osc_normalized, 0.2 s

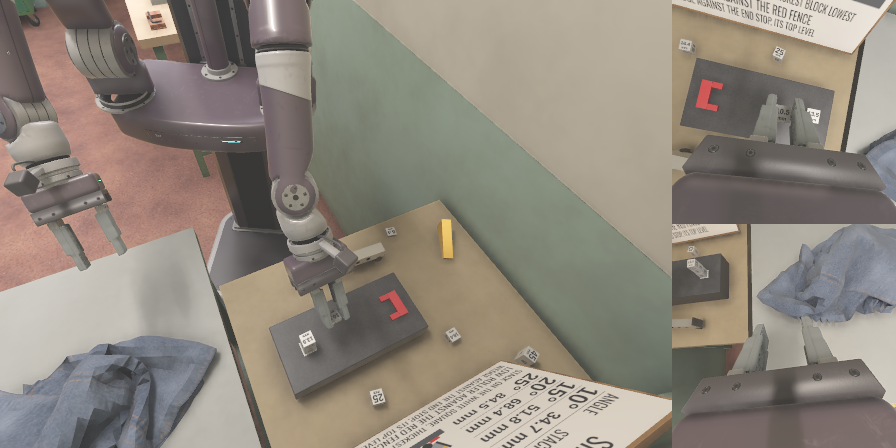R 481 -54 205, 55 38 -74, 56 -83 -1, 46. L 528 327 138, 49 32 -81, 54 -84 0, 21. Base. Camera 749 323 701, -59 -1 -81, -6 100 4

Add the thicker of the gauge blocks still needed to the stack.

[0.001, -0.002, 0.000, 0.000, 0.000, 0.000, 0.03, 0.126, -0.168, 0.025, -0.003, -0.002, -0.056, 1.00, 0.000, 0.000, 0.000]
